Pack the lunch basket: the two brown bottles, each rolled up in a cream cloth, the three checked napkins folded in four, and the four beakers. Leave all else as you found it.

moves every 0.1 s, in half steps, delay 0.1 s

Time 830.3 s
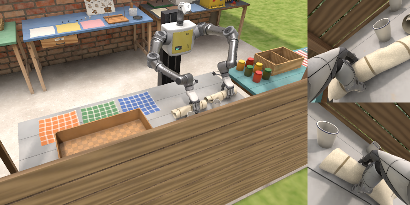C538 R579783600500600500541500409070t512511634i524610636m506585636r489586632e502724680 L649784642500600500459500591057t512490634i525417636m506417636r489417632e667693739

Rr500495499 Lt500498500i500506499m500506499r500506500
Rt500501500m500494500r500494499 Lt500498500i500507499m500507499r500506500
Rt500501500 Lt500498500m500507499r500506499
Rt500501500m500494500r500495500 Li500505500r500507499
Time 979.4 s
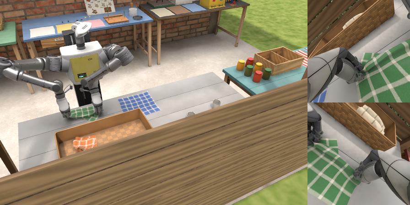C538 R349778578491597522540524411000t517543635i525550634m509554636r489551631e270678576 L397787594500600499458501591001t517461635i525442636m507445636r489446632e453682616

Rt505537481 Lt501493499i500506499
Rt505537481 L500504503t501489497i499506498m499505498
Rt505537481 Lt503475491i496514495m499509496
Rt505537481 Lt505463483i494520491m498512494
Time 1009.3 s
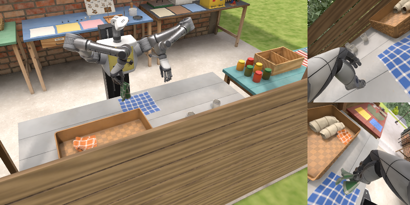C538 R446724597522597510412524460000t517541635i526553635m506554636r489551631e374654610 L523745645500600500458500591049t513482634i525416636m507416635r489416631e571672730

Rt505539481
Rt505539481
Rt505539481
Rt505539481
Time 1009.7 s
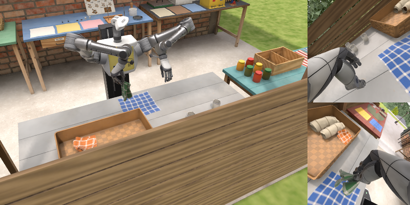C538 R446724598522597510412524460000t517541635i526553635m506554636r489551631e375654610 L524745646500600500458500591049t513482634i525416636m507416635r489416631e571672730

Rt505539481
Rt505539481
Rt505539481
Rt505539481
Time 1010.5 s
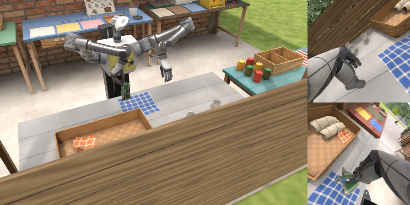C538 R446724598522597510412524460000t517541635i526553635m506554636r489551631e375654610 L524745646500600500458500591049t513482634i525416636m507416635r489416631e571672730

R498498496t505539481 L497498500
R500498484501500498500t505539481 L494498498
R501500467t505539481 L490496494
R504500449501500496500t505539481 L485496487
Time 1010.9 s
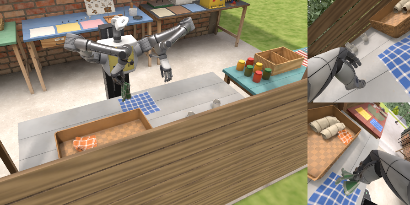C538 R447724594522597511412525460000t517541635i526553635m506554636r489551631e375655609 L523745645500600500458500591049t513482634i525416636m507416635r489416631e571672729

R506500437501500493500t505539481 L482494485
R507500433501500493500t505539481 L482494485
R506502434502500494500t505539481 L482494487
R506500434502500494500t505539481 L483494486
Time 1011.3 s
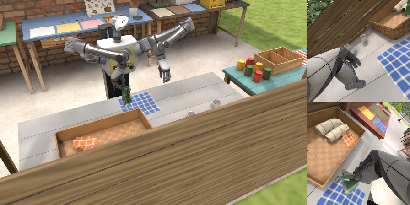C538 R449724581526596513413529461000t517541635i526553635m506554636r489551631e375659606 L520744642500600500458500591049t513482634i525416636m507416635r489416631e570670723

R506502434501500493500t505539481e516516487 L483494486
R507502433500500494500t505539481 L483494486
R506502434500500494500t505539481 L482496487
R506504434500502494500t505539481 L483496486
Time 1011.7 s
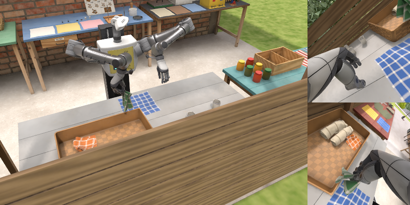C538 R451725567529595514414533461000t517541635i526553635m506554636r489551631e378663603 L517743638500600500458500591049t513482634i525416636m507416635r489416631e568668718

R506508434500500494500t505539481 L482494485
R507514436501500496500t505539481 L483494486
R507516436501500496500t505539481 L483494486500502500500
R506522437500500494500t505539481 L483496486
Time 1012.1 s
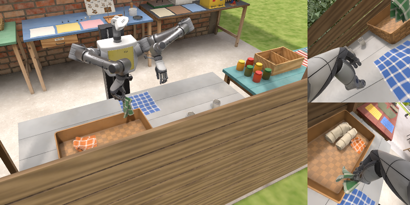C538 R452727553532593516415536462000t517541635i526553635m506554636r489551631e384669600 L513743635500600500458500591049t513482634i525416636m507416635r489416631e567667713

R504528443500500494500t505539481 L483496486
R497540453500500494500t505539481 L483494486
R493550465501502493500t505539481 L483494486e488490477
R490560481501502493500t505539481 L483494486
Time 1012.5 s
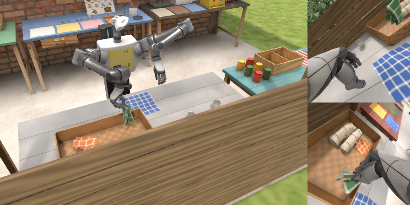C538 R453736542536592517416540462000t517541635i526553635m506554636r489551631e386676596 L510742632500600501459499591049t513482634i525416636m507416635r489416631e564665708

R489560491501500496500t505539481 L483494486
R491548498500500497500t505539481 L488496490
R494532500500500497500t505539481 L492498494
Rt505539481
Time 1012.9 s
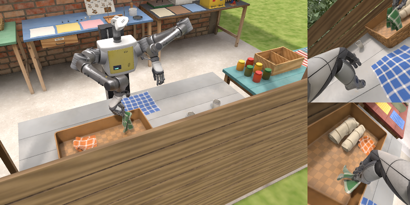C538 R451746541538591517417542463000t517541635i526553635m506554636r489551631e384681594 L508741629500600501459500591049t513482634i525416636m507416635r489416631e563664704

Rt505539481 L497498503
R500498503t505539481
Rt505539481
Rt505539481
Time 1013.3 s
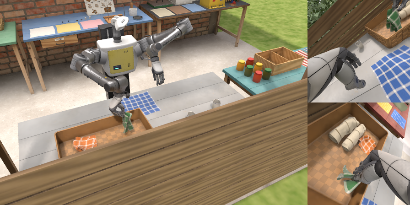C538 R451746541539591517417542463000t517541635i526553635m506554636r489551631e384682594 L508741629500600500459500591049t513482634i525416636m507416635r489416631e562664704

Rt505539481
Rt505539481
Rt505539481
Rt505539481
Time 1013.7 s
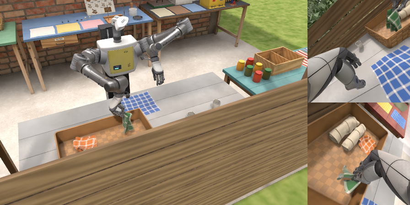C538 R451746541538591517417542463000t517541635i526553635m506554636r489551631e384682594 L508741629500600500459500591049t513482634i525416636m507416635r489416631e563664704

Rt505539481
R501498498500498500500t505539481
R505498494500496500500t505539481
R509498486500494500500t505539481
R514500480500492500500t505539481
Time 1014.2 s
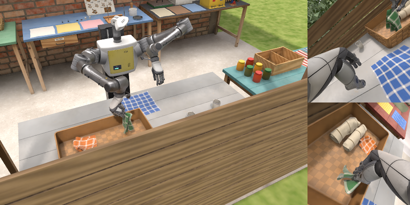C538 R452746539538591519418542461000t517541635i526553635m506554636r489551631e386682594 L508741629500600500459500591049t513482634i525416636m507416635r489416631e563664704

R517500477500492500500t505539481
R518500476498492499500t505539481
R519500477498490499500t505539481 L499498502
R517500477498490499500t505539481
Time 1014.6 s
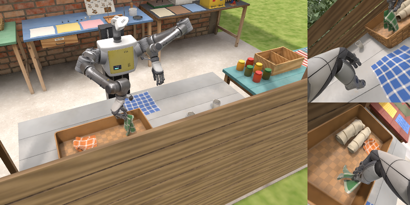C538 R456747534537591521421542456000t517541635i526553635m506554636r489551631e392686593 L508741629500600500459500591049t513482634i525416636m507416635r489416631e562664704

R517502477500488500500t505539481
R517504477500488500500t505539481
R514510480498488499500t505539481
R509518486498486499500t505539481
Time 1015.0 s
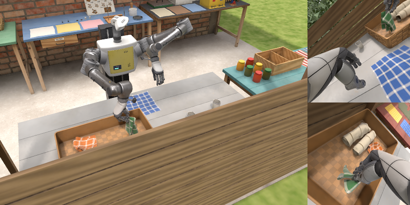C538 R460748529535590525425543449000t517541635i526553635m506554636r489551631e400690593 L508741629500600500459500591049t513482634i525416636m507416635r489416631e562664704

R505524494497488500500t505539481
R500526500497492500500t505539481
R497528503500494500500t505539481
R495530503500496500500t505539481
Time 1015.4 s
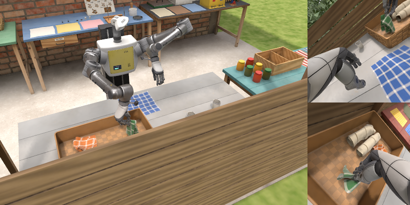C538 R461754528533591527429542444000t517542635i526553635m506554636r489551631e400693592 L508741629500600500459500591049t513482634i525416636m507416635r489416631e562664704

R492528504t505539481
R489526507t505539481
R484520510t505539481
R480516514t505539481
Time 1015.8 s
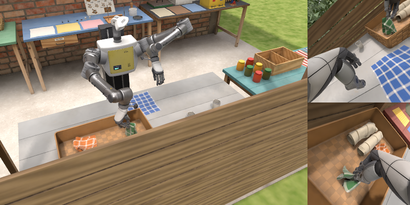C538 R459760529532591527429542443000t517542635i526553635m506554636r489551631e397695591 L508741629500600500459500591049t513482634i525416636m507416635r489416631e562664704

R474512515t505539481
R473510516t505539481e473492498
R471510515500498500500t505539481
R473510514t505539481
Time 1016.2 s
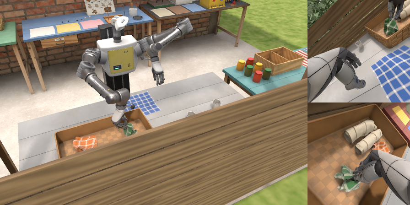C538 R454762532533591527430542443000t517542635i526553635m506554636r489551631e390692591 L508741629500600500459500591049t513482634i525416636m507416635r489416631e563664704

R471510512t505539481
R471510510501502498500t505539481
R471510510t505539481
R471510510500502500500t505539481
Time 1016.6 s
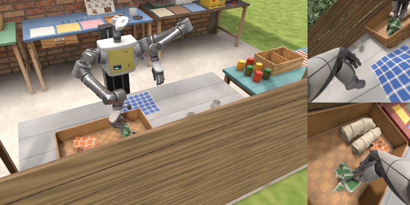C538 R448765533533590527430543443000t517542635i526553635m506554636r489551631e383692590 L508741629500600500459500591049t513482634i525416636m507416635r489416631e563664704

R475508508t505539481
R481506504500502500500t505539481
R487504502t505539481m500488494
Rt505539481
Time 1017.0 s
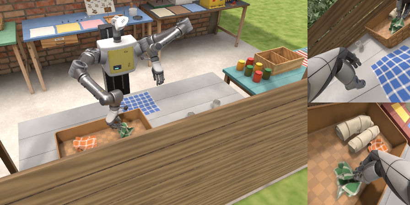C538 R444767534533591526429542444000t517542635i526553635m507554636r489551631e379692590 L508741629500600500459500591049t513482634i525416636m507416635r489416631e562664704

R497498503t505539481i493479490
Rt505540480
Rt505540480
Rt505540480
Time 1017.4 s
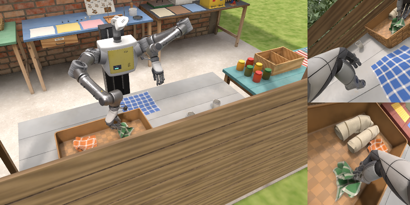C538 R444767534533591526429542444000t517542635i526553635m509554636r489551631e379692590 L508741629500600500459500591049t513482634i525416636m507416635r489416631e562664704

Rt505540480
R500498503t505540480
Rt505540480
Rt505540480
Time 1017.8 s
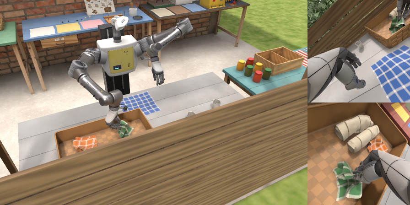C538 R444767534533591526429542444000t517542635i526553635m509554636r489551631e379692590 L508741629500600500459500591049t513482634i525416636m507416635r489416631e562664704

Rt505540480
Rt505540480
Rt505540480
Rt505540480
Rt505540480
Rt505540480
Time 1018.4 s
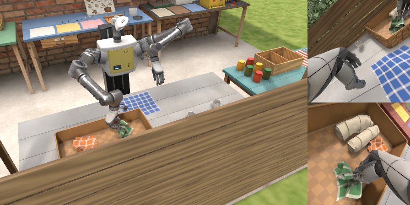C538 R444767534533591526429542444000t517542635i526553635m509554636r489551631e379692590 L508741629500600500459500591049t513482634i525416636m507416635r489416631e562664704

Rt505540480
R496500502t505540480
R490504502500502500500t505540480
R482508500500504500500t505540480
R476512501500506500500t505540480
R474512499500508500500t505540480
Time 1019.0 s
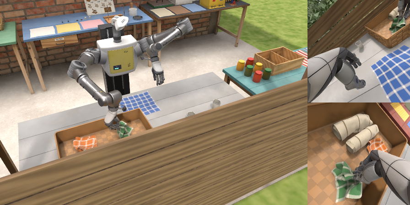C538 R441769534534591525428542446000t517542635i526553635m509554636r489551631e377692590 L508741629500600500459500591049t513482634i525416636m507416635r489416631e563664704

R474514499500508500500t505540480
R474512497500506500500t505540480
R474512497500506500500t505540480
R477512496500506500500t505540480
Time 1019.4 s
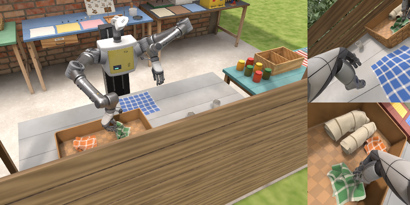C538 R436772533535591524425542449000t517542635i526553635m509554636r489551631e373693590 L508741629500600500459500591049t513482634i525416636m507416635r489416631e562664704

R477514496499508502500t505540480
R475514495499508502500t505540480
R475514495500508500500t505540480
R475514495500506500500t505540480
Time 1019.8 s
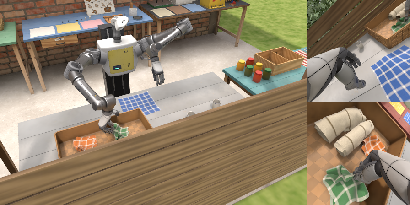C538 R431775532536591522422542453000t517542635i526553635m509554636r489551631e371695590 L508741629500600500459500591049t513482634i525416636m507416635r489416631e563664704

R477514493499506502500t505540480
R477514493499508502500t505540480
R477514493499508502500t505540480
R477514493499506502500t505540480
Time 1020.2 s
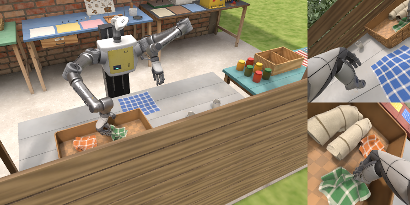C538 R427778530536591519420541457000t517542635i526553636m509554636r489551631e369697590 L508741629500600500459500591049t513482634i525416636m507416635r489416631e563664704

R475512492499506502500t505540480
R475510492t505540480
R475508492499504502500t505540480
R475508492499504502500t505540480
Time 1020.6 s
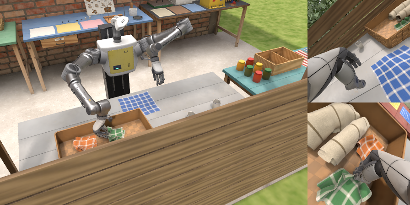C538 R422781528536592518418540460000t517542635i526553636m509554636r489551631e367698590 L508741629500600500459500591049t513482634i525416636m507416635r489416631e563664704

R475506492499504502500t505540480
R474506491499504504500t505540480
R474504491t505540480
R480504493t505540480
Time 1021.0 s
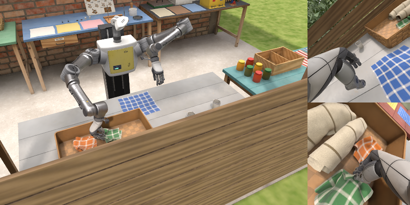C538 R416783525535592516416538462000t517542635i526553635m509554636r489551631e365699590 L508741629500600500459500591049t513482634i525416636m507416635r489416631e563664704

R484502494499502502500t505540480
Rt505540480
Rt505540480
Rt505540480
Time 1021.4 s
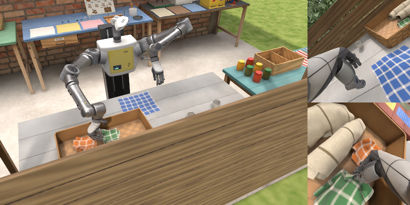C538 R414783524534593516415538462000t517542635i526553635m509554636r489551631e365700590 L508741629500600500459500591049t513482634i525416636m507416635r489416631e563664704

Rt505540480
Rt505540480
R499496502t504532485i495485493m497492495r500504500
R496496502499500502500t500510495i499504500m498506499r500512501
Rt498488499i500518500m500521501r500521500
R497498500499500502500t497481500m499517500r500523501
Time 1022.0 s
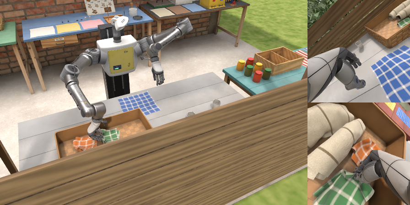C538 R414783524534593515415537462000t518544634i526558636m507558636r489559632e365699590 L508741629500600500459500591049t513482634i525416636m507416635r489416631e562664704

R497496500499500502500t496478501i499519499m499514499r500514499
R497496500t498490500i499510500m499506499
R496496502499500502500i499504500
R496498502t500501500
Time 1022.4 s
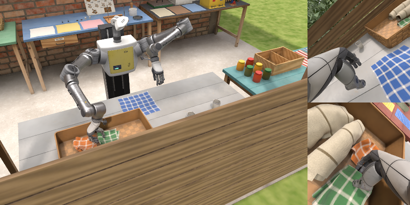C538 R413783524533593515415536462036t514524634i525577635m506576635r489577631e365699590 L508741629500600500459500591049t513482634i525416636m507416635r489416631e562664704

R497496500499500502500
R497496500499500502500
R497496500
R496498502499500502500
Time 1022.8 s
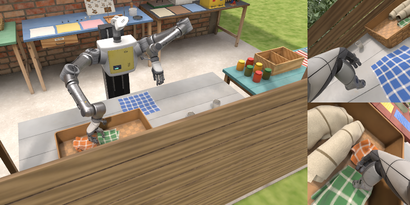C538 R413783523532594514415535461035t514525634i525576635m506577635r489577631e365699590 L508741629500600500459500591049t513482634i525416636m507416635r489416631e562664704

hold
hold
R497486500499500504500
R496474499496500507500
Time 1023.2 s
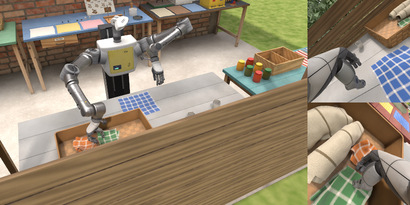C538 R412783523531594514414534461035t514525634i525576635m506577635r489577631e365698590 L508741629500600500459500591049t513482634i525416636m507416635r489416631e562664704

R497460500494500510500e519474503
R496454502495500512500e520472504
R499448502495498512500e519472505
R500448503495498512500
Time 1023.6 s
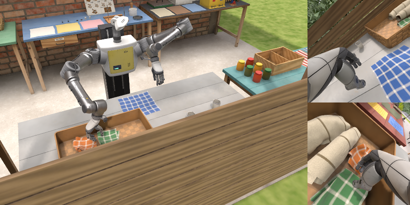C538 R411775523524596511412526460035t514525634i525576635m506577635r489577631e367692591 L508741629500600501459500591049t513482634i525416636m507416635r489416631e562664704

R502448504497496510500
R502448507495494509500
R504448508496490507500
R505448510496488507500
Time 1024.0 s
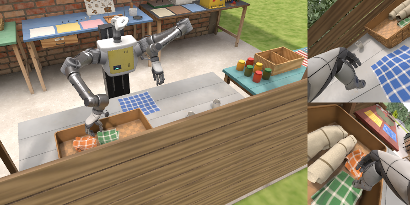C538 R411765523517598508412519456035t514525634i525576635m506577635r489577631e368686593 L508741629500600501459500591049t513482634i525416636m507416635r489416631e562664704

R504450511496484507500
R505452512498484506500
R507460511499486504500
R505472510499490502500
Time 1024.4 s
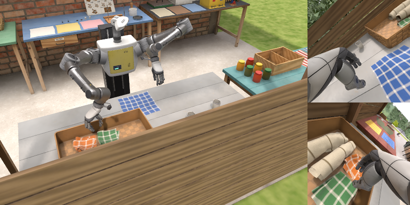C538 R412755525512599508416514447035t514525634i525576635m506577635r489577631e367680595 L508741629500600500459500591049t513482634i525416636m507416635r489416631e562664704

R503486505
R500494503
hold
hold
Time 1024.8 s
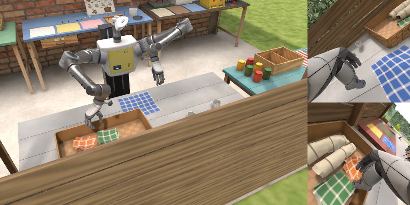C538 R413752525511599507418513444035t514525634i525576635m506577635r489577631e367679596 L508741629500600500459500591049t513482634i525416636m507416635r489416631e562664704

R508494522499492502500t500497500i500503500m500503500r500503500 L497502503
R519488545499484502500t499494500i500507500m500506500r500507500 L495506503
R531482568497474503500t499493500m500506500 L490510505
R539480580497468503500m500504500e489464519 L489512507
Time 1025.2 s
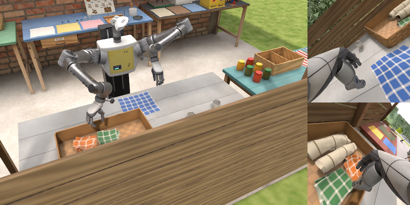C538 R416751533509599507424512436046t514520634i525582636m506582635r489583631e364675598 L507743629500600501459499591049t513482634i525416636m507416635r489416631e562664703

R541484587496466505500 L489514507
R541486587497466503500 L490514505
R540490586497464503500 L489514504
R538490585497464503500 L489514504
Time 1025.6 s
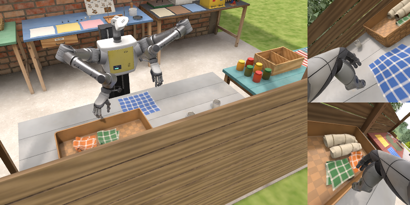C538 R424748551505600506442508419049t513518634i525583636m506583635r489584631e361668602 L505746630500600501459499591049t513482634i525416636m507416635r489416631e561665700

R535492582497464503500 L489514504
R535494582499464502500 L488514505
R534496581500466500500 L488514505
R531500578500466500500 L488514505
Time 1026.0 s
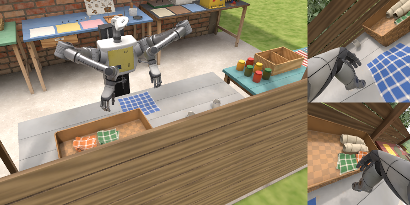C538 R432747567502600504465505407050t513518634i525583636m506583635r489584631e360664605 L502749630500600500459500591049t513482634i525416636m507416635r489416631e560666697

R530502575499464502500e506486508 L489514504
R530504575499464502500e510486506 L489514504
R529508574500466500500e510490503 L488514505
R529510574500466500500 L488512505497500500500
